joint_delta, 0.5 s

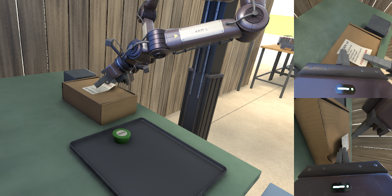R joints 4 21 -70 77 46 -12 -57, 459 -42 97, 90 19 -40, 39 8 92, 0. L joints 23 26 -53 77 -26 -18 33, 530 10 118, 43 -56 -71, -79 -61 1, 0. Torso joints 945. Base. Camera 866 729 408, -58 -72 -39, -80 58 11

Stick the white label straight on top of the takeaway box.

R500502502506495492499515 L520432479399530523466500 B500500500
